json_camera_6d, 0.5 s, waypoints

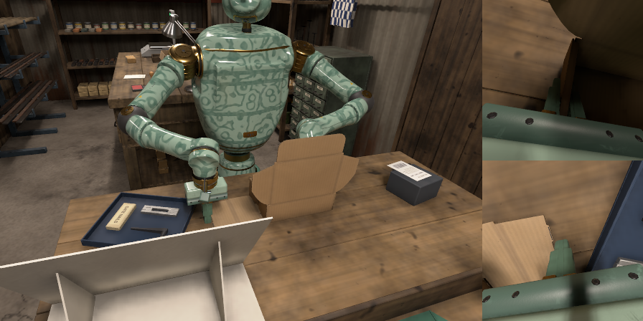R -98 168 875, -1 88 48, -95 14 -28, 0. L 264 105 969, 18 97 -16, -95 13 -29, 9. Base. Camera 583, 2 -88 -48
{"right": {"position": [-0.098, 0.168, 0.875], "rotation": [0.311, 0.459, -0.832, -0.950, 0.137, -0.279], "gripper": 0.000}, "left": {"position": [0.264, 0.105, 0.969], "rotation": [0.257, -0.202, -0.945, -0.949, 0.130, -0.286], "gripper": 0.009}, "base": [0.000, 0.000, 0.000]}

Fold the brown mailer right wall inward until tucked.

{"right": {"position": [-0.092, 0.166, 0.879], "rotation": [0.312, 0.464, -0.829, -0.950, 0.160, -0.268], "gripper": 0.000}, "left": {"position": [0.265, 0.110, 0.970], "rotation": [0.258, -0.214, -0.942, -0.948, 0.132, -0.289], "gripper": 0.006}, "base": [0.000, 0.000, 0.000]}
